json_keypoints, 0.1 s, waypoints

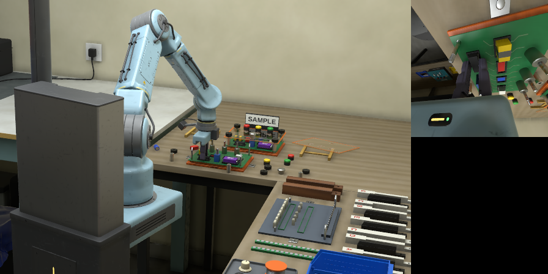R 554 47 34, -1 1 -100, 97 24 0, 16. Base. Camera -1338 -1069 775, 82 48 -30, 52 -85 4
{"arm": {"points": [554.9, 46.1, 153.8, 536.9, 42.9, 33.8, 571.7, 51.5, 33.7]}, "base": [0.0, 0.0, 0.000]}

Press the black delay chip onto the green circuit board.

{"arm": {"points": [555.1, 46.3, 154.2, 528.3, 40.7, 34.4, 579.8, 53.5, 34.0]}, "base": [0.3, 0.1, 0.000]}
